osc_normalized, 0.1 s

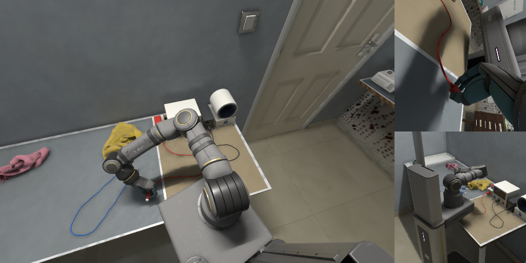R 266 213 53, -25 21 -95, -64 -77 0, 13, tips 13 26 104, 17 52 105, 3 51 105. Base. Head -30 54. Camera 3 123 775, 50 -30 -81, -50 -86 0

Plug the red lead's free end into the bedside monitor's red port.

[0.017, 0.017, 0.020, 0.001, -0.001, 0.189, 1.00, 0.000, 0.000, 0.000, 0.002, -0.011, -0.001, 0.000, 0.000, 0.000, 0.000, 0.000, 0.000, 0.000, 0.000]
